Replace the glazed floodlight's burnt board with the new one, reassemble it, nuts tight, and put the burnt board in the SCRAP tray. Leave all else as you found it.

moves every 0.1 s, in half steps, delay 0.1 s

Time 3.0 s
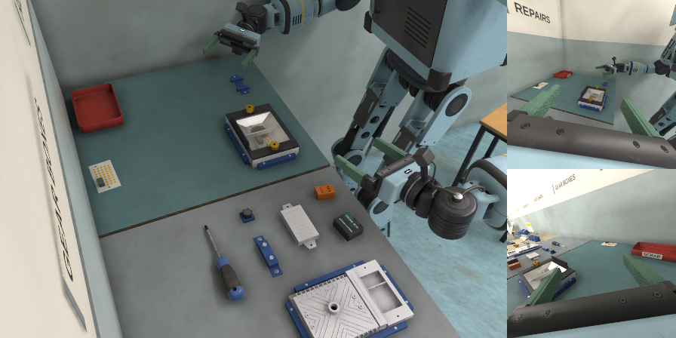C546 R483687539458507409409490541110e576671618 L556662423437507577577515562110e657646417

hold
B500501500
B502505500
B503509501
B505514501
B506518501
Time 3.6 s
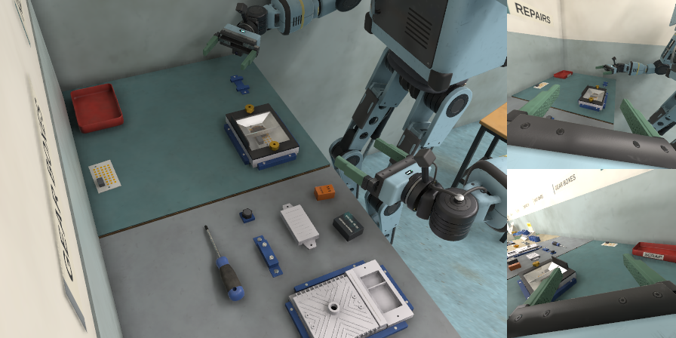C546 R483687537458507409409490541110e576671616 L556662421437507577577515562110e657646415

B507522501
B509526502
B510529502
B511531502
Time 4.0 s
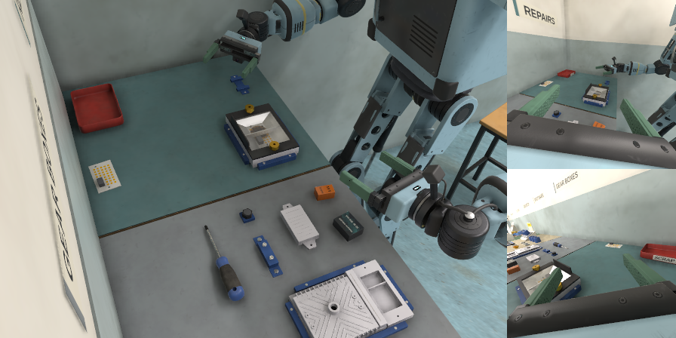C546 R484687526459507409409490540110e577671605 L557662411437507577577515562110e658646406

B511534502
B512536502
B512536502
B512536502
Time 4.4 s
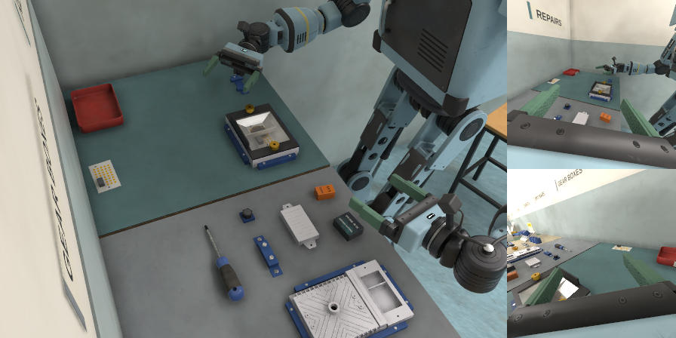C546 R485687510459507409409490540110e578671590 L559662395436507577577515563110e661646390

B512536502
B512536502
B512535502
B511533502
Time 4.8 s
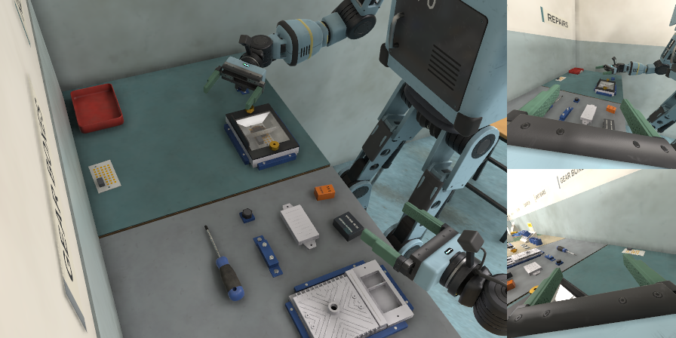C546 R487687492460507409409490539110e579671572 L562662377436507576576515563110e663646373

B510530502
B509527502
B509525502
B507521501
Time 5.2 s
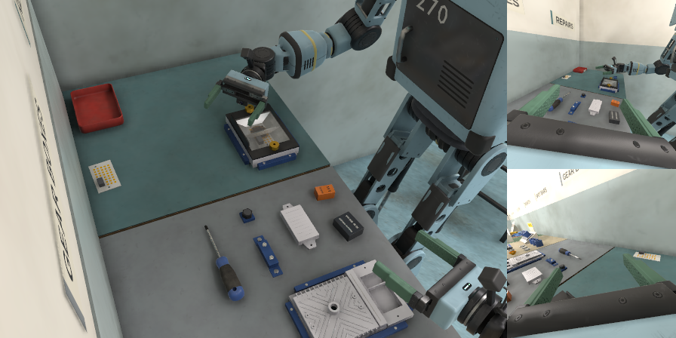C546 R489687476460507408408490539110e580671558 L564662362435507576576515563110e665646359

B506517501
B504513501
B503508500
hold
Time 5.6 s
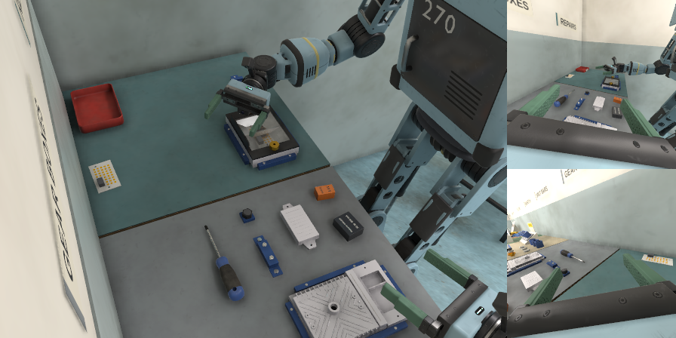C546 R490687467461507408408490538110e581671549 L566662354435507576576515564110e667646351

hold
hold
hold
hold
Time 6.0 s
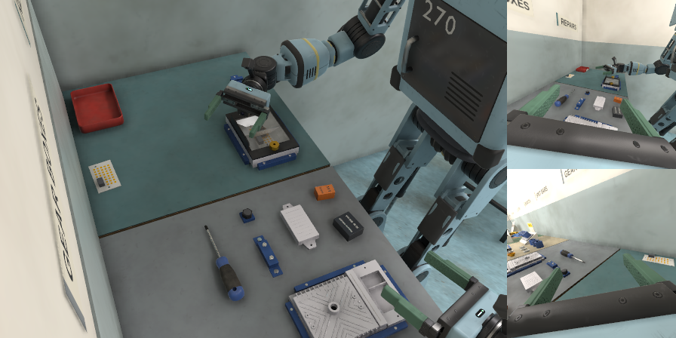C546 R489687467461507408408490539110e581671549 L565662353435507576576515564110e667646350

hold
hold
hold
hold
R504494492500496500500
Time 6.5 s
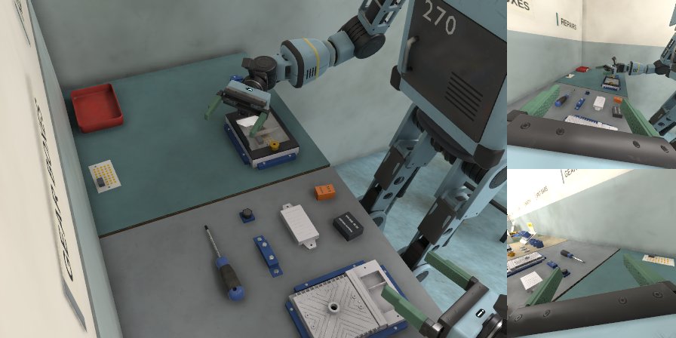C546 R490687467461507408408490539110e581671549 L565662353435507576576515564110e667646350

R509486475500490502500
R516474457500482502500
R525466443502476502500
R536458432506468504500
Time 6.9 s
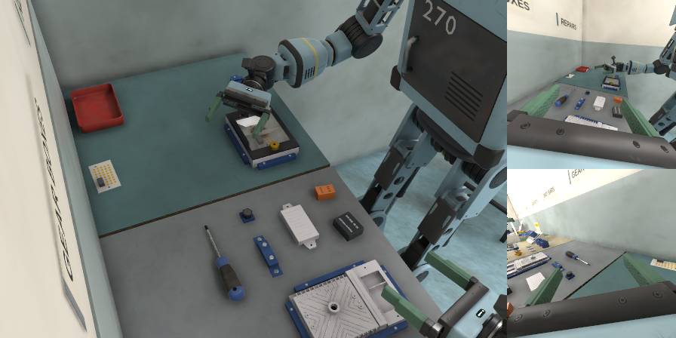C546 R492684462468507406406489531110e578671548 L565662353435507576576515564110e667646350

R548456423508462504500
R558456423512458503500
R568460428518454505500
R575468438524452505500
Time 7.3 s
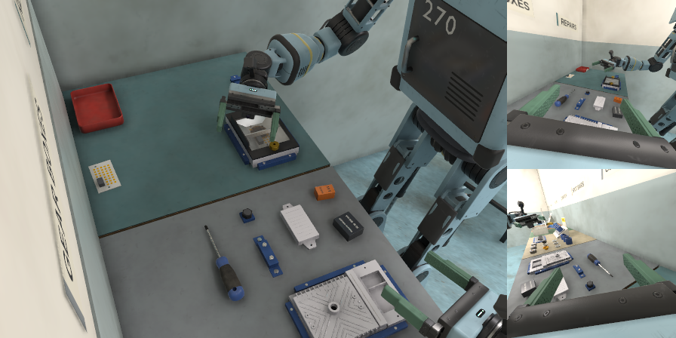C546 R502674446495512401401485504110e566668547 L565662353435507576576515564110e667646350

R577482452532454506500
R578494470538456508500
R572506490545460510500e428456498
R561518509551466513500e426446502
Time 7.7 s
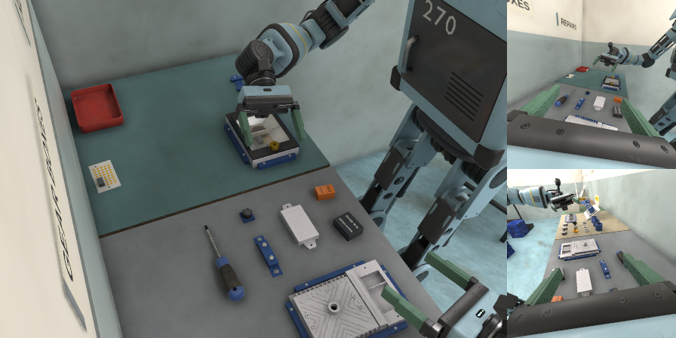C546 R519670435527536411407484466110e551661545 L565662353435507576576515564110e667646350

R544526528555474515500e432444502
R528528543557482517500e438442501
R513532555557488521500e442442505
R498528566553494523500e450442507
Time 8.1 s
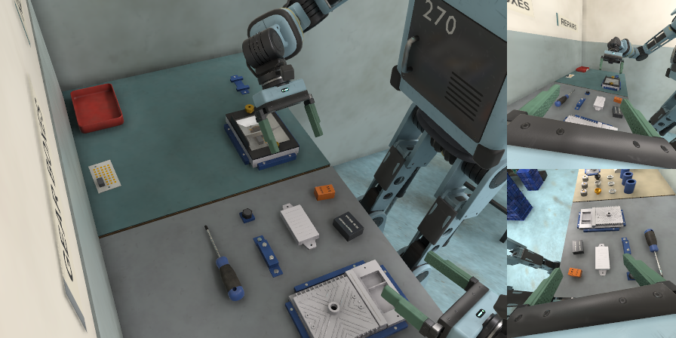C546 R530675441536571440418493443110e536649545 L565662353435507576576515564110e667646350

R486524573551498523500e456444508
R476516571547504523500e462444506
R472512570541506524500e470450508
R469504564535508524500e476456507
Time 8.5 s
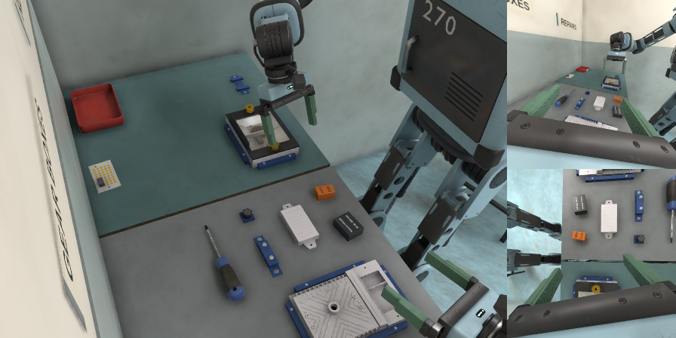C546 R527681456522594473419501441110e526637547 L565662353435507576576515564110e667646350

R473502558531508520500e480462507
R477498547525508517500e484468505
R480496537517506513500e490476505
R487498523511504509500e494486504
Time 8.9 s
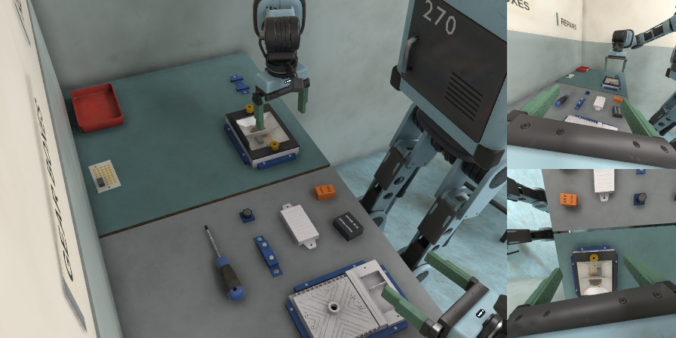C546 R520681469504600495416501446110e522628549 L565662353435507576576515564110e667646350

R495500512506502504500
hold
R500500500500500500500
hold
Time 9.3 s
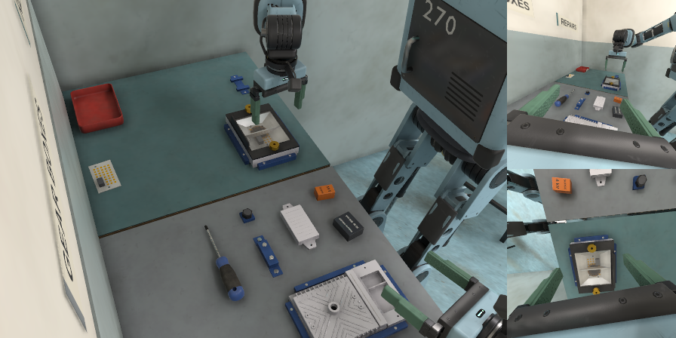C546 R519681472500600500415500448110e521626549 L565662353435507576576515564110e667646350

hold
R502506500e504514498 L500506500
R504524502502500496500e512556495 L502526502502500496500e498520504
R506544504e516598493 L504546502e498538506
R504550502e518616491 L502550502e500548504
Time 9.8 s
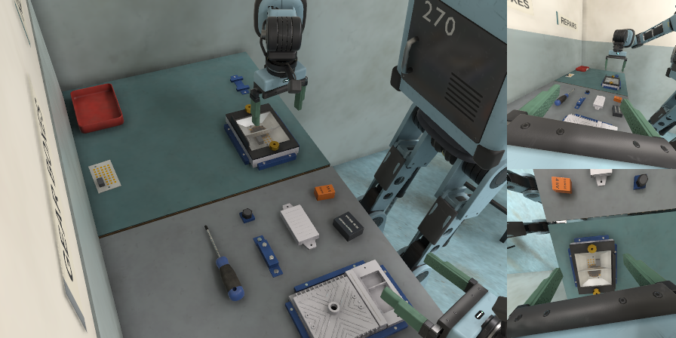C546 R519683472501600500415501448110e523631549 L566664353435507576576514564110e666648351

R498534498e517610487 L498532500e500548500
R492516496498500504500e521592481 L496512498498500504500e498540500
R492502498498500504500e527568479 L496498496498500504500e496524502
R494492498500500504500e519530485 L496490498
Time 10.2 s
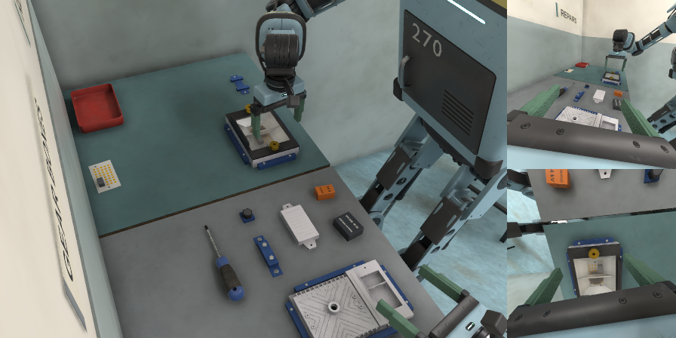C546 R519692472502600500415502448110e527655546 L566673354435508576576513564110e666658352

hold
L502506500500500500500
L502504500
R502502500500500500460
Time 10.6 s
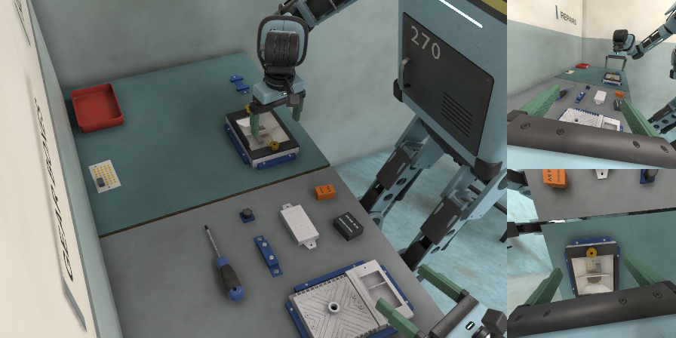C546 R518691472500600500415500448110e530659545 L565672353435507576576515564110e666659352

R502514500500502500460e496496506
R500532498500502500460e495490512
R500548498500502500460e503498512
R500554498500502498470e512508507
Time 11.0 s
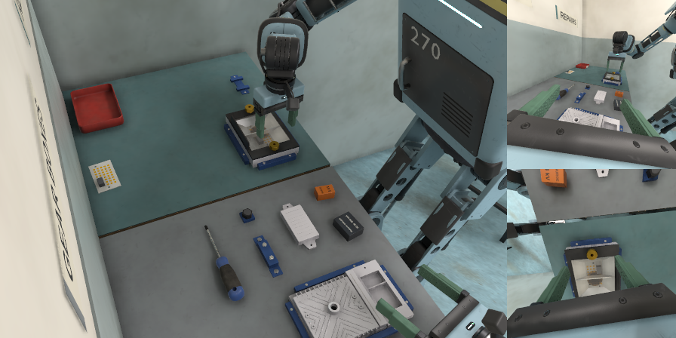C546 R519694472500600500414500449074e529658546 L565672353435507576576515564110e666659352

R504554500e514512505
R500544498
R500534500
R500522500
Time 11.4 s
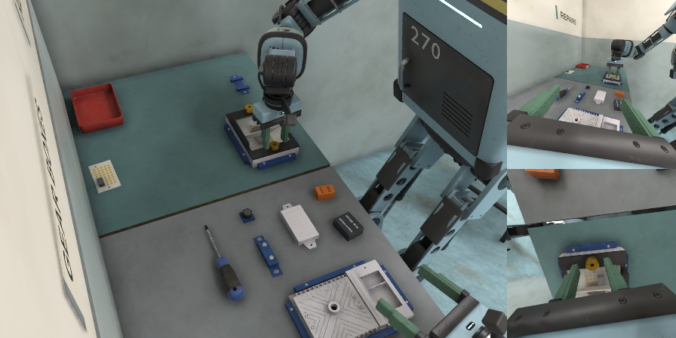C546 R519705472501600500414501449044e531660547 L565672353435507576576515564110e666659352

R500510500
hold
hold
R500500500500500500460
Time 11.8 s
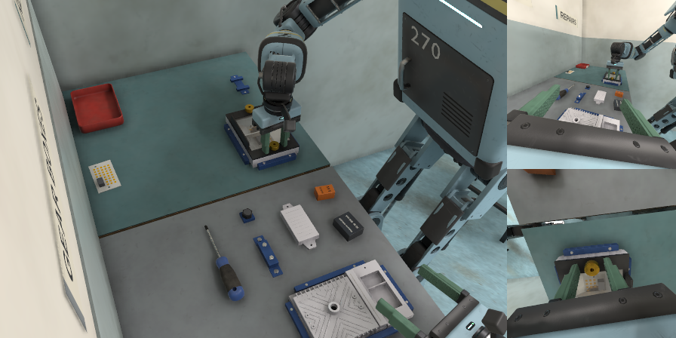C546 R519708472501600500414501449044e532661547 L565672353435507576576515564110e666659352

R500500500500500500460
R500500500500500500461
hold
hold
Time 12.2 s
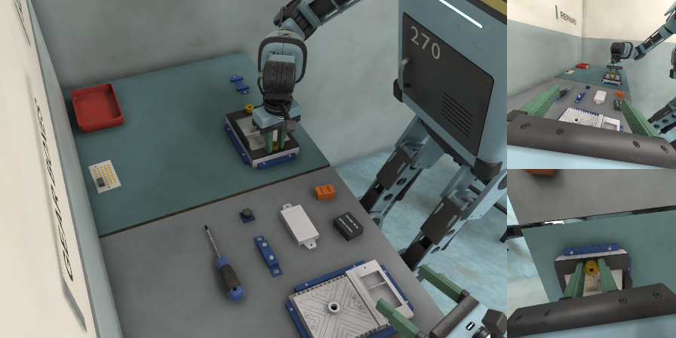C546 R519708472501600500414501449024e532661547 L565672353435507576576515564110e666659352

hold
R502500500500478500500
R502500500500432500500
R502500500500396500500
R502500500500384500500
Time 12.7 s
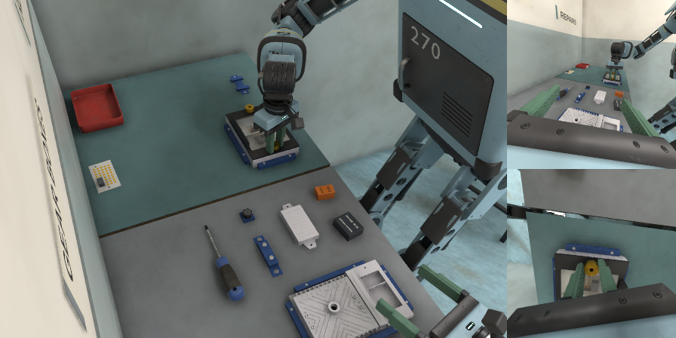C546 R519708472501600500436501423024e531659547 L565672353435507576576515564110e666659352

R502500500500382500500e470466506
R502500500500384500500
R502500498500382500500
R502500498498382500500
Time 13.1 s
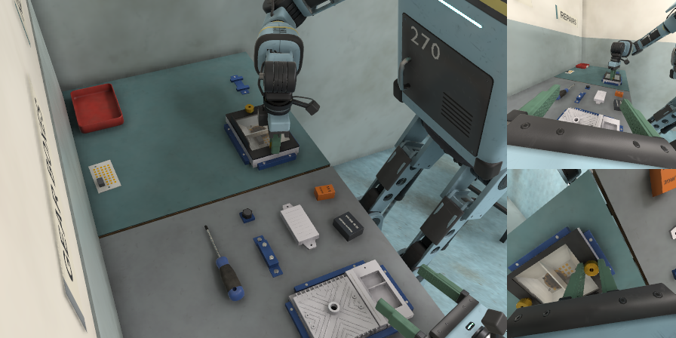C546 R519708472501600501520501402024e525652548 L565672353435507576576515564110e666659352

R502500498498382500500
R502500498500384500500e478470499
R502500498500384500500
R502500498500382500500
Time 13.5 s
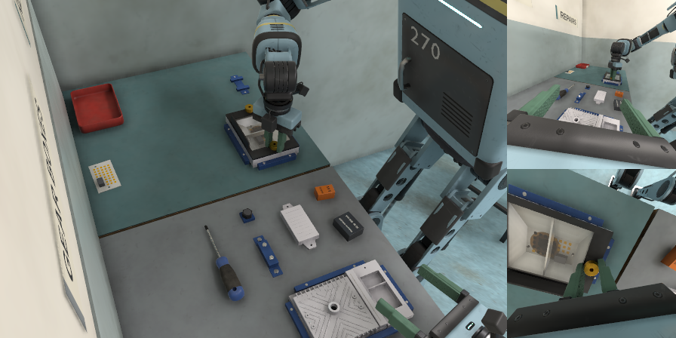C546 R519708472500600500589500454024e520646548 L565672353435507576576515564110e666659352

R502500498500382500500
R502500498500382500500
R502500498500384500500e484472495
R502500498500384500500
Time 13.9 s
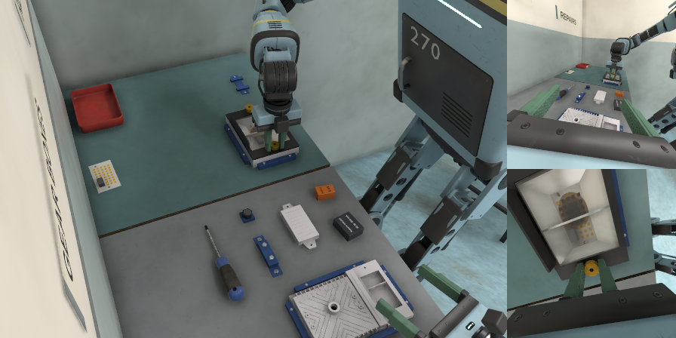C546 R519708472501600500591499541024e517641548 L565672353435507576576515564110e666659352

R502500498500382500500
R502500498498382500500
R504500498498382500500
R504500498500382500500
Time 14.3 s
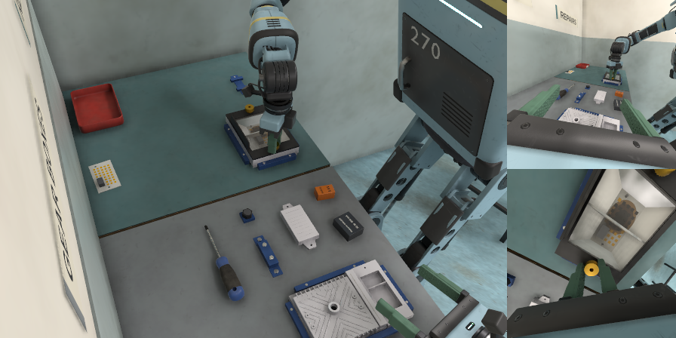C546 R518708472501600500525499597024e514635547 L565672353435507576576515564110e666659352

R504500498500384500500e485474491 L500500500
R502500498498382500500
R502500498498382500500
R502500498500382500500
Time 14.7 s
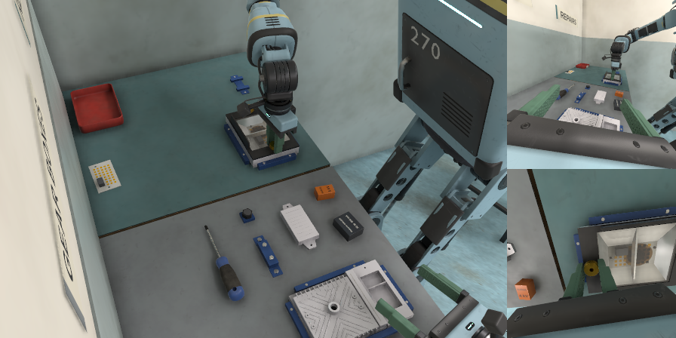C546 R518708472500600500440500580024e511630545 L565672353435507576576515564110e666659352

R502500498500406500500
R502500498500452500500
R502500498500486500500
hold
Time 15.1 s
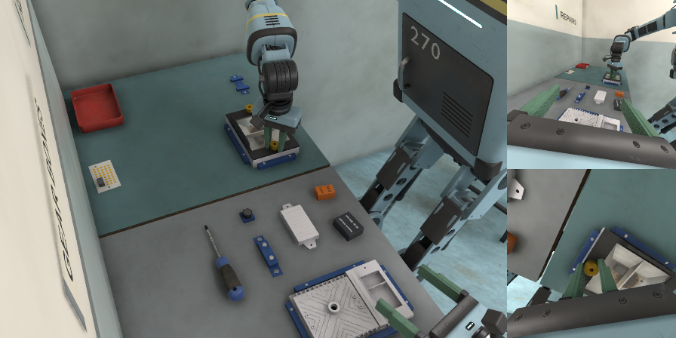C546 R518708472500600501407500537024e509627544 L565672353435507576576515564110e666659352

hold
R500500500500500500500
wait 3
R502500498500532500511
R502500498500566500500
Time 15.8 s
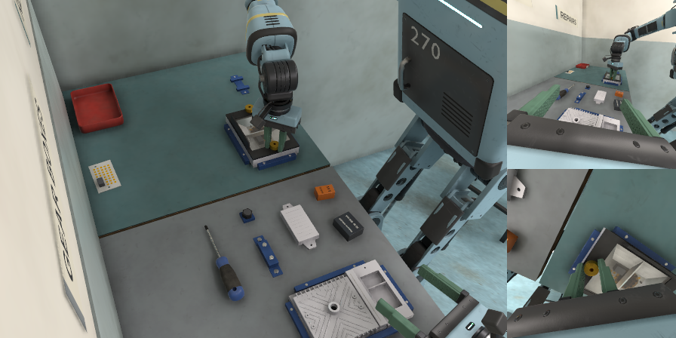C546 R518708472501600501407500536024e509627544 L565672353435507576576515564110e666659352

R502500500500590500500
R500500500500608500500
R500500500500618500500
R500500500500618500500e510518505
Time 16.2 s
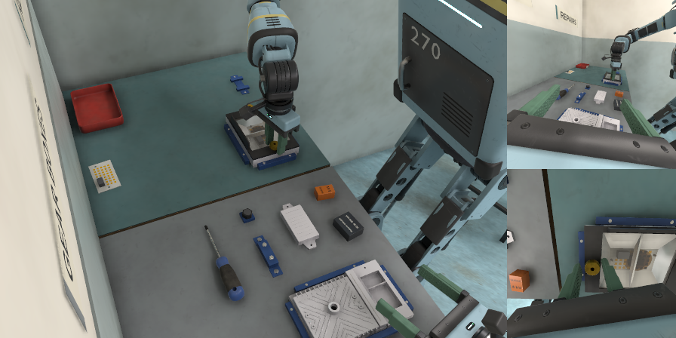C546 R519708472501600500447500585035e511631545 L565672353435507576576515564110e666659352

R500500500500616500500
R498500500500616500500
R500502502500618500500
R500502500500618500500
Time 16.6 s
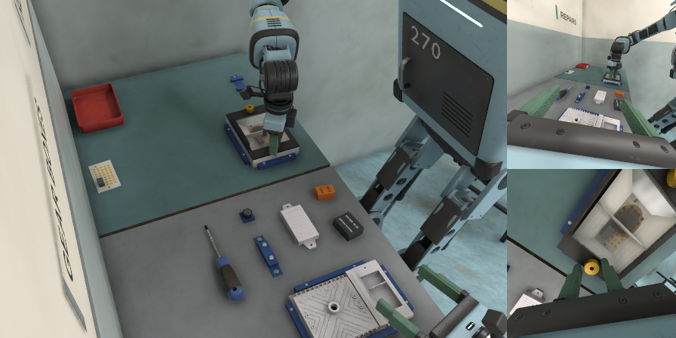C546 R519708472501600500533500594035e514636547 L565672353435507576576515564110e666659352

R500500500500618498500e510520503
R500500500500618500500
R500500500500616500500
R500500500500616500500
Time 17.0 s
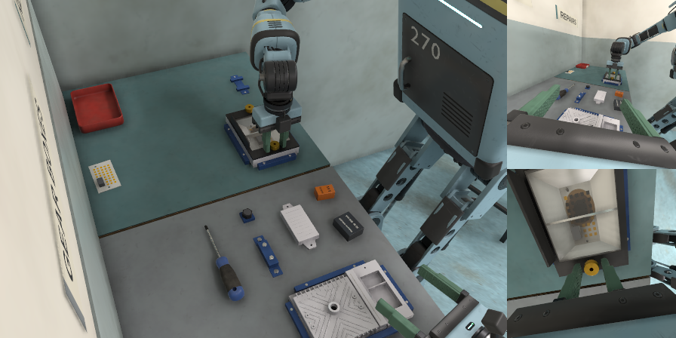C546 R519708472500600500595500532035e517641548 L565672353435507576576515564110e666659352

R500500500500618498500
R500502500500618498500e514522501
R500502500500616500500
R500500500500618500500
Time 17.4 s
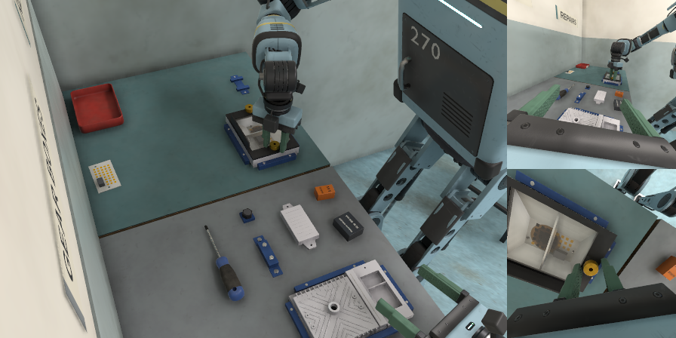C546 R519708472501600500584499446035e520646548 L565672353435507576576515564110e666659352

R500500500500618500500
R500500500500616500500
R500500500500618500500e522526497
R500500500500618500500
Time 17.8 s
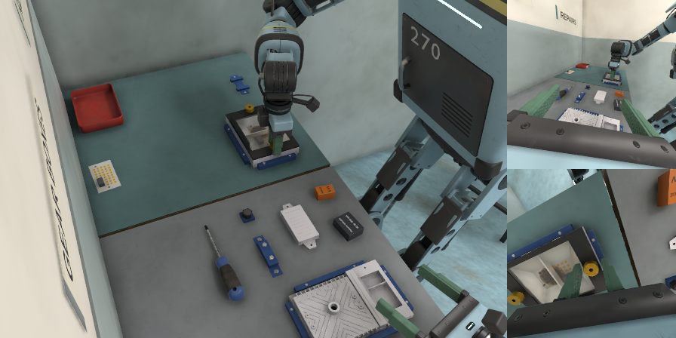C546 R519708472500600500511500401035e525653548 L565672353435507576576515564110e666659352

R500500500500616500500
R500502502500608498500
R500500500500568500500e514516495
R500500500500522500500
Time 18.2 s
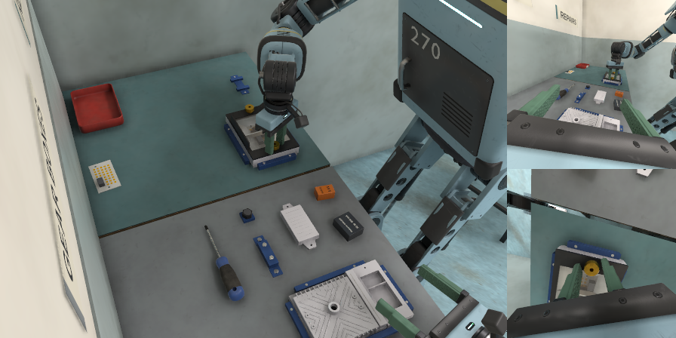C546 R519708472501600500431501428035e531660547 L565672353435507576576515564110e666659352

R500500500500504500500
hold
hold
R502500498500468500465
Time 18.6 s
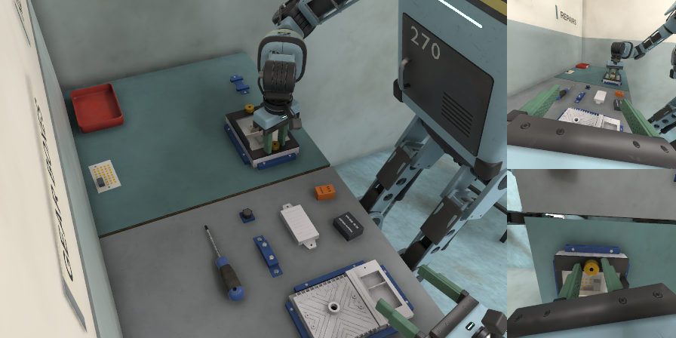C546 R519708472501600500423501436035e531660547 L565672353435507576576515564110e666659352

R500500498500436500500
R498500500500410500500
R498500500500392500500
R498500500500386500500e472466506
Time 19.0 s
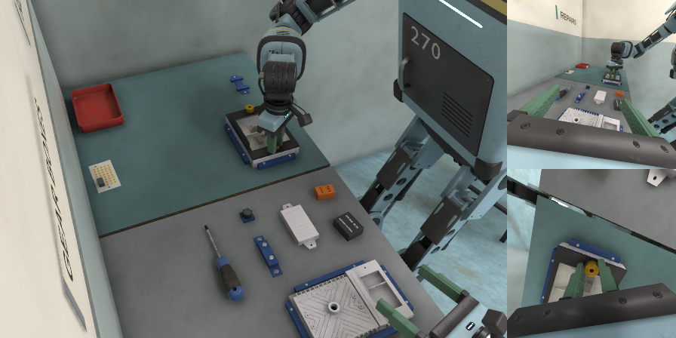C546 R519708472501600500457500410024e529657548 L565672353435507576576515564110e666659352

R498500500500384500500
R498500500500380502500
R498500498498380502500
R498500498500382500500
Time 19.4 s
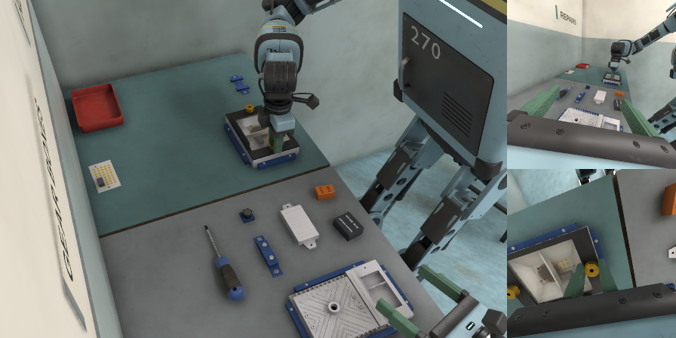C546 R519708472501600500543500410024e523650549 L565672353435507576576515564110e666659352

R500500496500382500500e478470497
R500500496500382500500
R500500496498384500500
R500500496498382500500
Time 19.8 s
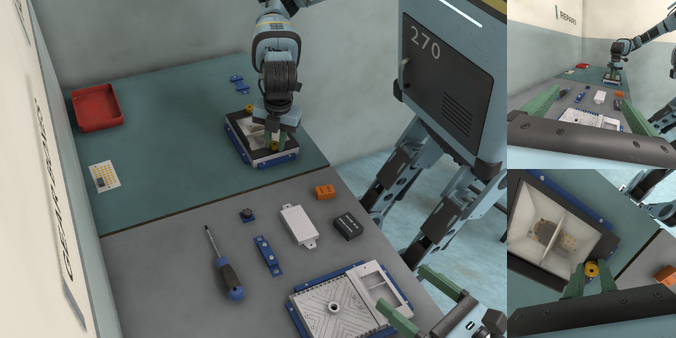C546 R519708472501600501597500477024e519644548 L565672353435507576576515564110e666659352

R502500496498382500500
R502500496498382500500e482472493
R504500496498380500500
R504500496498382500500
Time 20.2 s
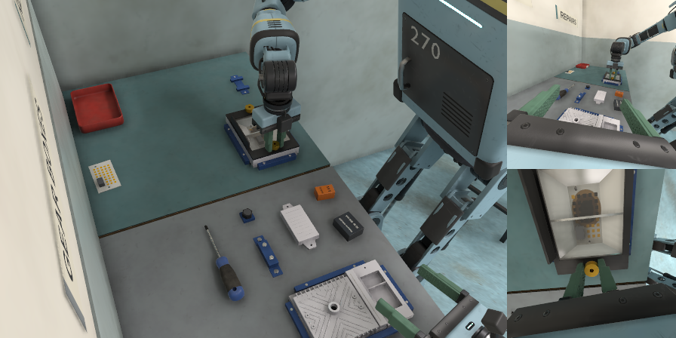C546 R518708472501600501579499562024e515638547 L565672353435507576576515564110e666659352

R504500496498384500500
R504500496500382500500
R504500498498382500500
R504500498498382500500e488474493
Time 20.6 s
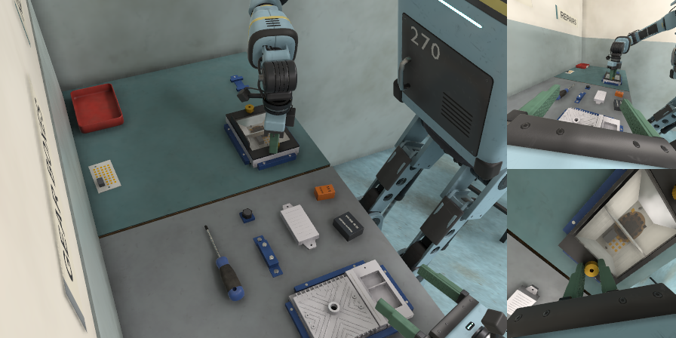C546 R518708472500600501501499600024e513634546 L565672353435507576576515564110e666659352

R504500498500382500500
R504500500500382500500
R504500500500390500500
R504500500500432500500
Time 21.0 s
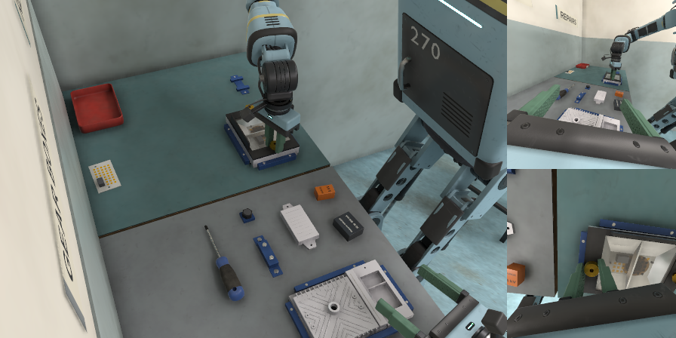C546 R518708472500600500422500563024e510629544 L565672353435507576576515564110e666659352

hold
hold
R502500500500500500500
hold
hold
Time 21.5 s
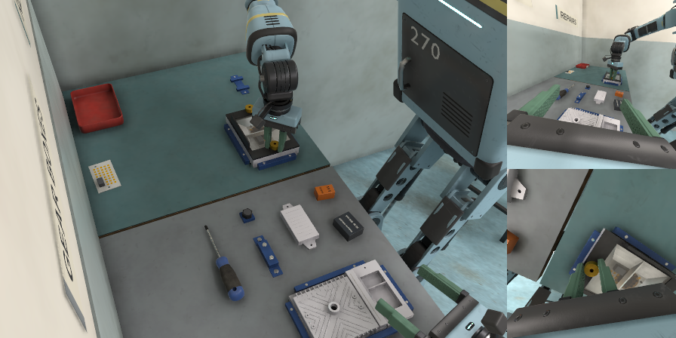C546 R518708472501600500407500537024e510627544 L565672353435507576576515564110e666659352

R502500500500532500511
R502500500500564500500
R502500500500590500500
R500500500500608500500e508516506
